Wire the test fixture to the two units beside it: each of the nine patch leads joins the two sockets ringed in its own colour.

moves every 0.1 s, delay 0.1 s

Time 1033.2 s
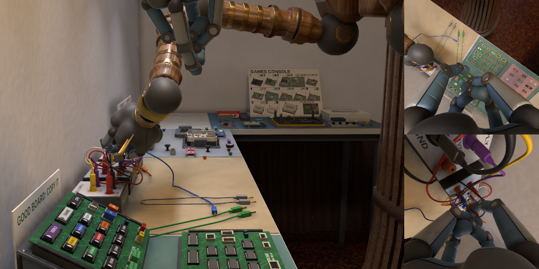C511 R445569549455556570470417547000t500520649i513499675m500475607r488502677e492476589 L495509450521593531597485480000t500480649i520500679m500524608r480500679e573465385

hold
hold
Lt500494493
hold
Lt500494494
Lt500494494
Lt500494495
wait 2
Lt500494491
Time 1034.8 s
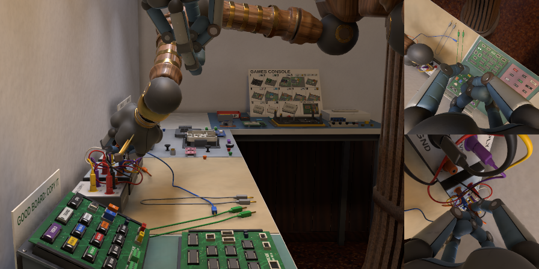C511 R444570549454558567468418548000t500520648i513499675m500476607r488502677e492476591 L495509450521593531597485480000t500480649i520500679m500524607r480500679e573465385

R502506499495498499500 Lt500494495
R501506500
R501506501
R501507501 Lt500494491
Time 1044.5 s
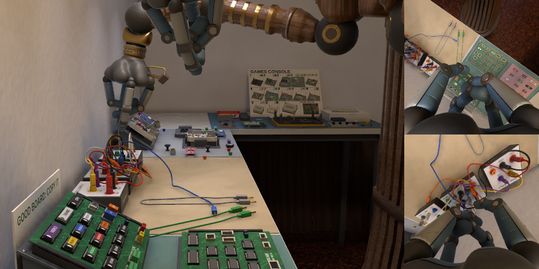C511 R444554558480598496405479478000t500520650i520500679m500476607r481500679e503468655 L495509450521593531597485480000t500480648i520500679m500524607r480500679e573466385

R502499502500500501500t500506491 Lt500494493
R504499507499498504500 Lt500494494
R507500513498495507500 Lt500494494
R510501518497493509500t500506493 Lt500494495
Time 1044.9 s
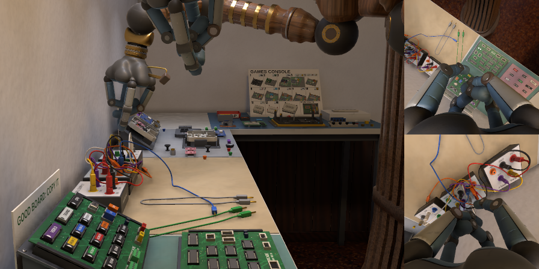C511 R445554560476597494406475476000t500520648i520500679m500476607r481500679e505467660 L495509450521593531597485480000t500480649i520500679m500524607r480500679e573466385

R511501522496492511500e520501535
R512502524495491513500t500506494e525503540
R513503524494490513500t500506494e528508542 Lt500494491
R512504524494490513500t500505495
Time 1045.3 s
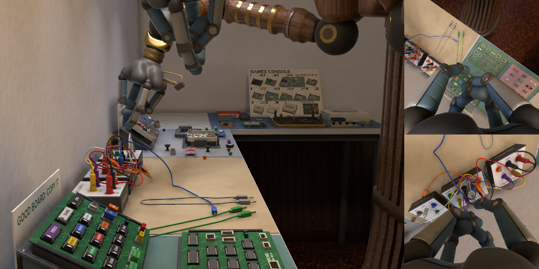C511 R449554569460591485416458466000t500520649i520500679m500476607r481500679e517468677 L495509451521593531597485480000t500480650i520500679m500524608r480500679e573466385

R511505524493491513500
R512507523493491513500t500506494 Lt500494493
R512508522493491513500t500506492
R511512521492492512500t500506491e540538537 Lt500494494
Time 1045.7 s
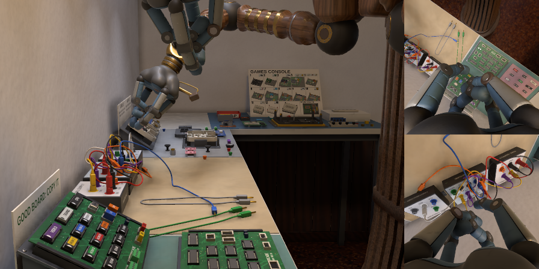C511 R453557578447579470432439460000t500520650i520500679m500476607r481500679e533479696 L495509451521593531597485480000t500480648i520500679m500524607r480500679e573466385

R510517519491493512500t500506491e542546534 Lt500494494
R509524515491493512500e542558528 Lt500494495e496500501
R507529510491494512500t500506494e540565520
R504530503494496508500
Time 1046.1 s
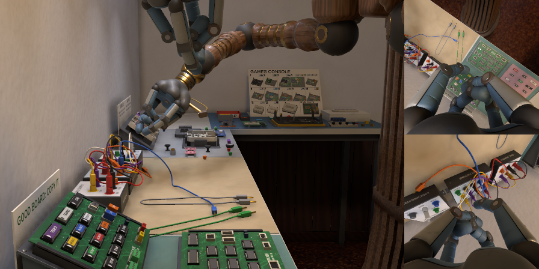C511 R457563585439565456447424462000t500520648i520500679m500476607r481500679e547496706 L495509451521593531597485480000t500480650i520500679m500524607r480500679e573466385

R500525496497498504500t500506494 Lt500494491
R498516491t500506495
R497507489 Lt500494491
R497503487t500506494
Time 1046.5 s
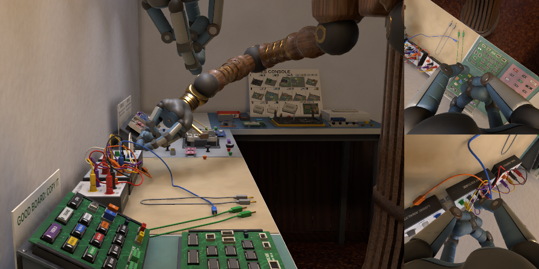C511 R456574583436557449455418464000t500520650i520500679m500476607r481500679e553515707 L495509451521593531597485480000t500480648i520500679m500524607r480500679e573466385

R497502488t500506491 Lt500494493
R497502488 Lt500494494
R498501488 Lt500494494
R498501488 Lt500494495
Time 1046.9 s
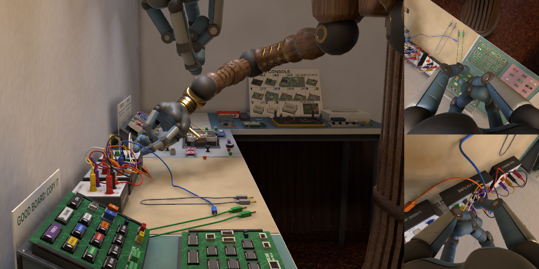C511 R455576577436558450455418464000t500520648i520500679m500476607r481500679e548519703 L495509451521593531597485480000t500480649i520500679m500524607r480500679e573466385

R497500487
R496499488t500506494e487504491
R494499489t500506494e487502492 Lt500494491
R493500491t500506495e487502491
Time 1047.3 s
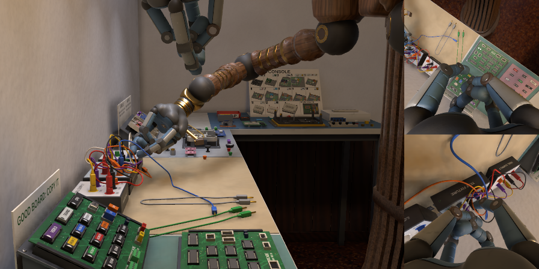C511 R453576572436558450455418464000t500520649i520500679m500476607r481500679e544521700 L495509451521593531597485480000t500480650i520500679m500524608r480500679e573466385

R492501492e489502493
R494500495t500506494e492502494 Lt500494493
Rt500506491e496500497
Lt500494494
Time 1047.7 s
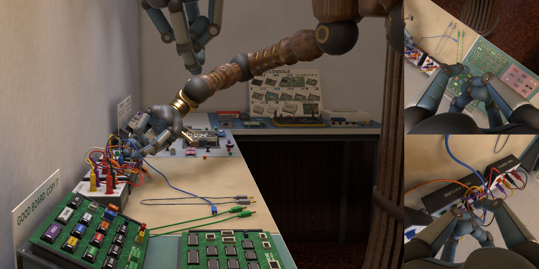C511 R449576568436558450455418464000t500520650i520500679m500477607r481500679e540522697 L495509451521593531597485480000t500480648i520500679m500524607r480500679e573466385

Lt500494494
Rt500506493 Lt500494495
hold
Rt500506494i490500499r510500499
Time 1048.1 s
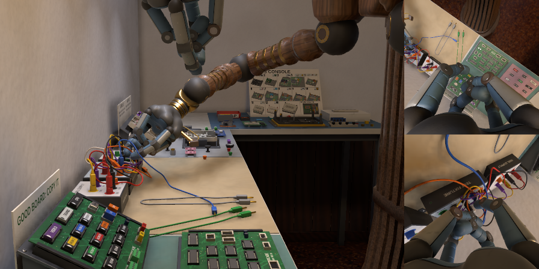C511 R449576568436558450455418464000t500520648i520500679m500476607r481500679e540522697 L495509451521593531597485480000t500480651i520500679m500524608r480500679e573466385

Rt500506494i480500488r520500488 Lt500494491
Rt500506495i480500488
Rt500506494i481500487r518501488 Lt500494491
Ri482500485r512501493
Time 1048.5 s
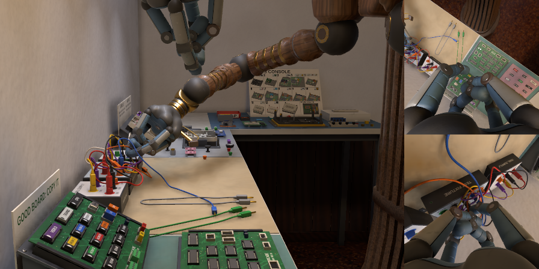C511 R449576569436558450455418464000t500520650i505500671m500476607r491500674e540522697 L495509451521593531597485480000t500480648i520500679m500524607r480500679e573466385

Rt500506491 Lt500494493
Rt500506491i482500485 Lt500494494
Ri483500485 Lt500494494
Ri483500485 Lt500494495
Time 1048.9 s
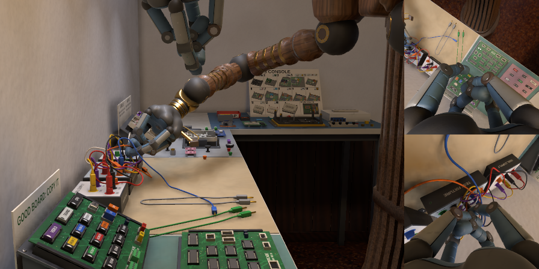C511 R449576568436558450455418464000t500520648i501500668m500476607r488500676e540522697 L495509451521593531597485480000t500480650i520500679m500525607r480500679e573466385

hold
Rt500506494
Rt500506495 Lt500494491
hold
Rt500506494
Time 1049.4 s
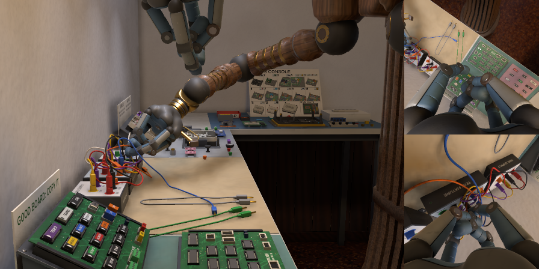C511 R449576568436558450455418464000t500520650i500500667m500476607r488500676e540522697 L495509451521593531597485480000t500480648i520500679m500524607r480500679e573466385

R502499501 Lt500494493
R506495504t500506492
R512492508t500506491 Lt500494494
R515490510 Lt500494494
R516490510t500506493 Lt500494495
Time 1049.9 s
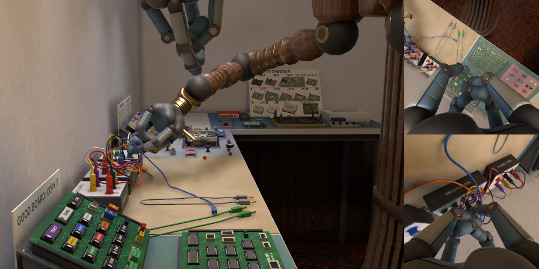C511 R453574571436558450455418464000t500520648i500500667m500476607r488500676e543520700 L495509451521593531597485480000t500480649i520500679m500524607r480500679e573466385

R516490509499500501500e512494509
R516491509t500506494
R517492508500500500500t500506494 Lt500494491
R519493508t500505495
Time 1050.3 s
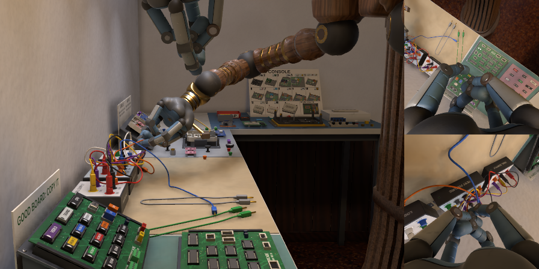C511 R459570574435557449455418465000t500520649i501500668m500476607r488501676e549518704 L495509451521593531597485480000t500480650i520500679m500524608r480500679e573466385

R520494508 Lt500494491
R520495508i484500485
R520497507t500506492 Lt500494493
R518498506t500506491 Lt500494494
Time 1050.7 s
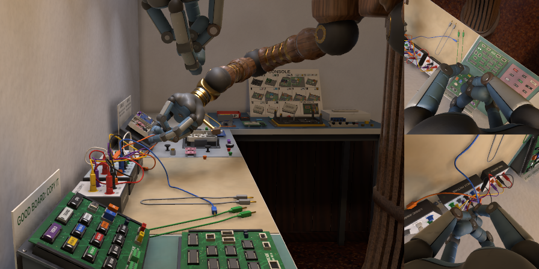C511 R468568577435557450455418465000t500520649i500501667m500476607r488501676e557518708 L495509451521593531597485480000t500480648i520500679m500524607r480500679e573466385

R512498504t500506492 Lt500494494
Ri484499485 Lt500494495
R502499501
Rt500506494
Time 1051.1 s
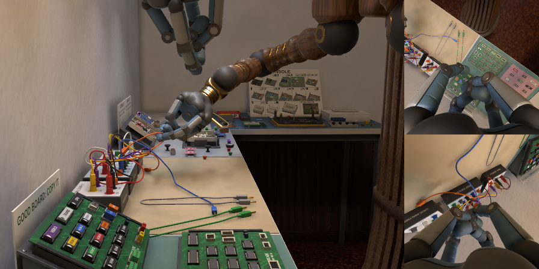C511 R472568578435557449455418465000t500520648i498501665m500476607r488501677e559518709 L495509451521593531597485480000t500480650i520500679m500524607r480500679e573466385

Rt500506495i485499485 Lt500494491
Rt500505495
Rt500505495
Ri484500485 Lt500494493
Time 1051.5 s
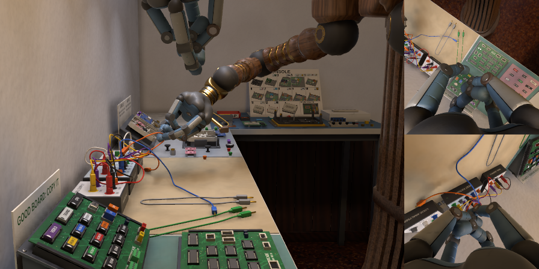C511 R472568578435557449455418465000t500520649i498501665m500476607r487501677e559518709 L495509451521593531597485480000t500480648i520500679m500524607r480500679e573466385

Rt500506493
R502500501t500506493 Lt500494494
R507500504501499499500 Lt500494494
R513500507502497498500e503479506 Lt500494495
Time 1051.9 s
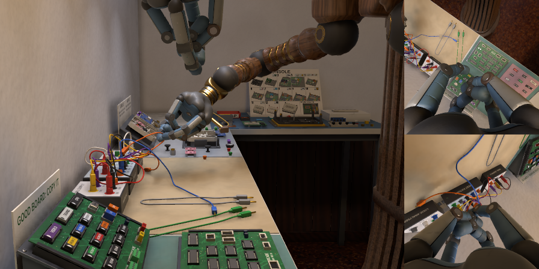C511 R472568579435557449455418465000t500521647i498501665m500476607r488501677e560517710 L495509451521593531597485480000t500480649i520500679m500524607r480500679e573466385

R515500509502497498500t500505494e504475506
R515501509502497497500t500505495e505477506
R514503509503497496500e502475505 Lt500494491
R513504509503497496500t500505496i485499485e501473505
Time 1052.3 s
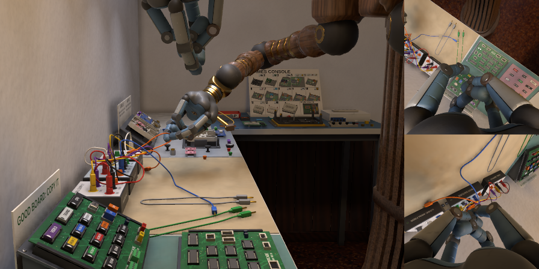C511 R478569582440561449454421460000t500521648i498501664m500476607r487502677e562507713 L495509451521593531597485480000t500480650i520500679m500524608r480500679e573466385

R512505510503497496500 Lt500494491
R511506510504497496500
R509508508504496496500t500505493 Lt500494493
R507509507504496496500t500505493 Lt500494494
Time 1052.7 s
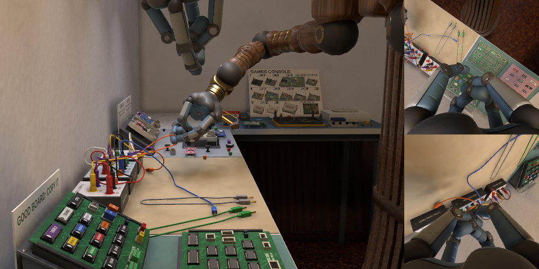C511 R482572586446567449451426454000t500521647i498502664m500477607r488503677e562496713 L495509451521593531597485480000t500480648i520500679m500524607r480500679e573466385

R506509507504497496500 Lt500494494
R505510508504498496500 Lt500494495
R504510507504498496500t500505495
R504510506504497496500t500505496
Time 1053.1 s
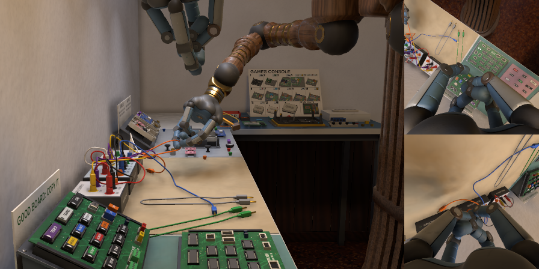C511 R484576588452573451449431448000t500521646i497502663m500476607r486504678e559489712 L495509451521593531597485480000t500480650i520500679m500524607r480500679e573466385

R503510506505497495500 Lt500494491
R502510505505498496500t500505496
R502506504503499498500t500505497
Lt500494493
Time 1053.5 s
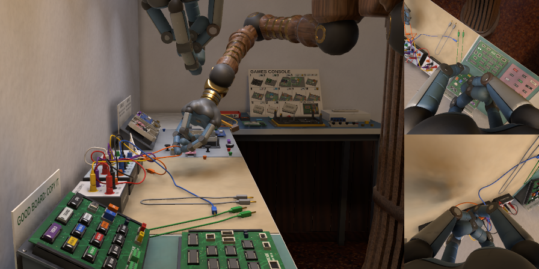C511 R485581590458578453448437442000t500521647i497501663m500476607r488505677e554482709 L495509450521593531597485480000t500480648i520500679m500524607r480500679e573466385

R503500503501500499500t500505494
Rm500498506 Lt500494494
Lt500494494
Rm500498506 Lt500494495
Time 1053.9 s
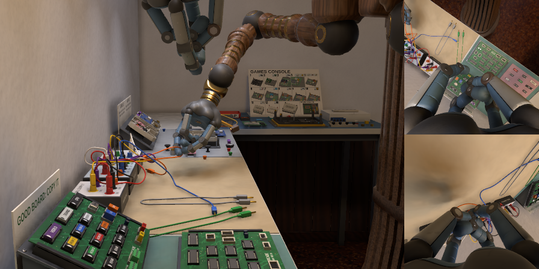C511 R485581590459579454448438441000t500521646i497502663m500476607r487506677e553481709 L495509451521593531597485480000t500480649i520500679m500524607r480500679e573466385

Rt500505495
hold
R501501501501503499500t500505496 Lt500494491
R501501501501506499500t500505497
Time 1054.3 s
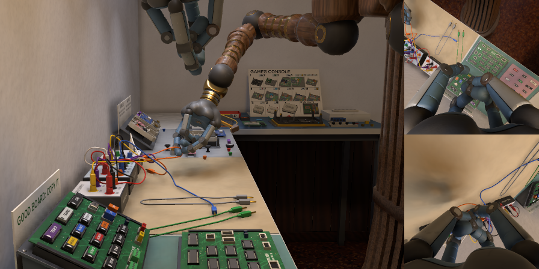C511 R485581590459579454447438441000t500521647i497501663m500476606r486505678e553482709 L495509451521593531597485480000t500480650i520500679m500524608r480500679e573466385

R501501501501506499500e495508498 Lt500494491
R501500501502506499500
R501500500502506498500t500505494 Lt500494493
R501500500501507498500 Lt500494494
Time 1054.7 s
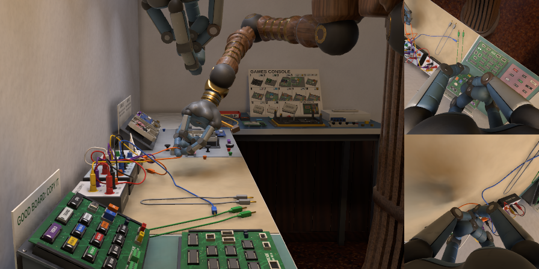C511 R485582590456580460441441445000t500521647i498502664m500477607r488505677e551485708 L495509451521593531597485480000t500480648i520500679m500524607r480500679e573466385

R501501500501507499500t500505494 Lt500494494
R501501500502506499500 Lt500494495
R501501500502506498500t500505495
R500501500501507498500
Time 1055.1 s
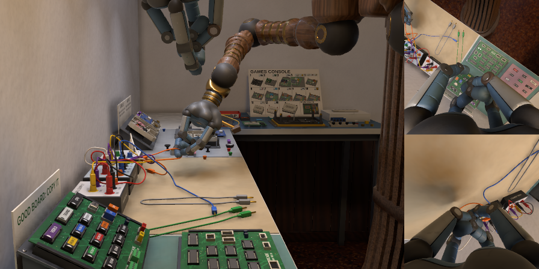C511 R484583590455582465435443450000t500521647i497501663m500476606r487505677e548489707 L495509451521593531597485480000t500480650i520500679m500524607r480500679e573466385

R500501500501507498500t500505496 Lt500494491
R501501500502506499500t500505496
R501501500502506499500t500505496
R501500500501506498500t500505496 Lt500494493
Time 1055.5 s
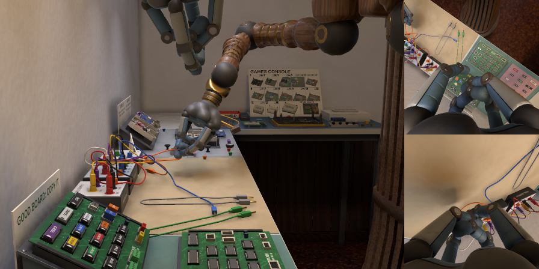C511 R484583590454584470430445455000t500521648i497501663m500476606r487505677e546492706 L495509451521593531597485480000t500480648i520500679m500524607r480500679e573466385

R501500500501507498500t500505494
R500501499501507498500 Lt500494494
R500501499501506498500 Lt500494494
R500501500501506499500 Lt500494495
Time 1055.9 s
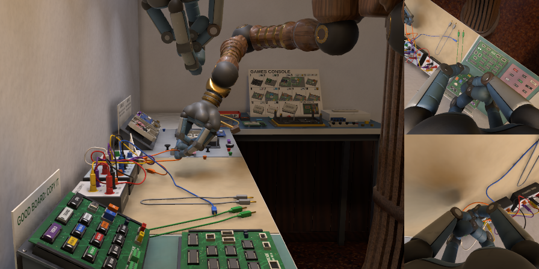C511 R484584589454586477423448462000t500521646i497501663m500476607r488505677e541495703 L495509451521593531597485480000t500480649i520500679m500524607r480500679e573466385

R500501500501506499500
R501501500501506498500t500505495
R500501500501507498500t500505496 Lt500494491
R500501499501507499500t500505496e488503492
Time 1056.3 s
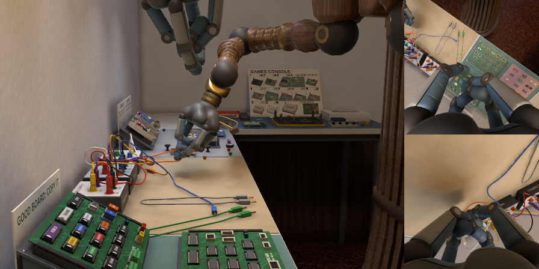C511 R483584589454587482419451468000t500521647i497501663m500476606r487505677e538498700 L495509451521593531597485480000t500480650i520500679m500524608r480500679e573466385

R500501499501506499500t500505496 Lt500494491
R500501500501506498500t500505496
R500501500500506498500t500505494 Lt500494493
R500501499500506498500 Lt500494494
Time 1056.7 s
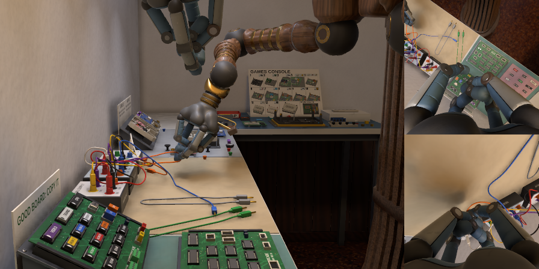C511 R483585589455588487415453475000t500521647i498501664m500477607r487504677e534499698 L495509451521593531597485480000t500480648i520500679m500524607r480500679e573466385

R500501499501506499500 Lt500494494
R500501499501506499500 Lt500494495
R500501499500506498500t500505495
R500500500500507498500
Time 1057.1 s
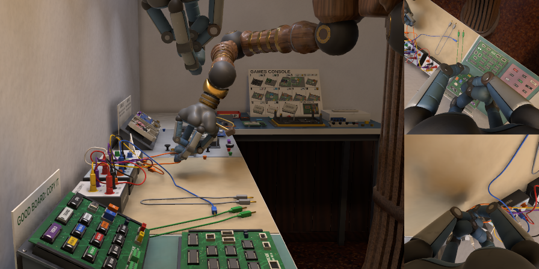C511 R482586589456589492412455483000t500521647i497501663m500476606r486504677e530501695 L495509451521593531597485480000t500480650i520500679m500524607r480500679e573466385

R499501500501507499500t500505496m500498507 Lt500494491
R499501499501506499500t500505496
R500501499500506498500t500505496
R500501499500506498500t500505496 Lt500494493
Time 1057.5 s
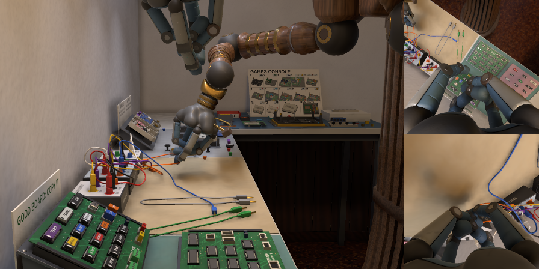C511 R482587588457590496410457491000t500521648i497500663m500476606r488503677e528503692 L495509451521593531597485480000t500480648i520500679m500524607r480500679e573466385

R500501500500506499500t500505494e493502493
R499501499500506499500 Lt500494494
R499501500500506498500 Lt500494494
R500501499500506498500 Lt500494495
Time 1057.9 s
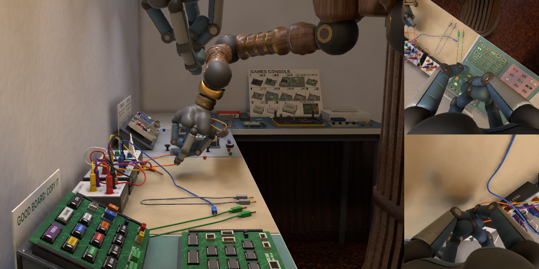C511 R481587588460592500408460500000t500521646i498501663m500476607r486502678e524505689 L495509451521593531597485480000t500480649i520500679m500524607r480500679e573466385

R500501499500506499500
R500501500500506499500t500505495
R500502500500506498500t500505496 Lt500494491
R500502500500506498500t500505496
